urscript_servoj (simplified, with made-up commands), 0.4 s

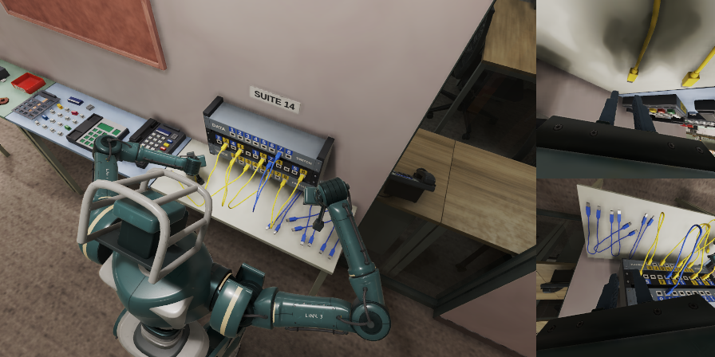R joints 139 70 -103 114 109 -89 22, 415 -291 1108, 40 17 -90, -39 92 0, 26. L joints 96 45 -120 105 40 -80 117, 548 319 819, 55 49 -68, -66 75 1, 26. Torso joints 306. Base. Camera -128 -345 1929, 54 23 -81, 44 -90 4
right: servoj([2.4214, 1.2290, -1.8057, 1.9838, 1.8963, -1.5563, 0.3887])
right: rq_move(195)
left: servoj([1.6727, 0.7892, -2.1028, 1.8338, 0.6967, -1.3980, 2.0353])
left: rq_move(195)
set_torso([0.306])
set_base([0.000, 0.000, 0.0000])

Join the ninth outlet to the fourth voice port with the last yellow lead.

right: servoj([2.4197, 1.2306, -1.8069, 1.9869, 1.8941, -1.5539, 0.3890])
left: servoj([1.6405, 0.7769, -2.1126, 1.8126, 0.6728, -1.3783, 2.0594])
set_torso([0.308])
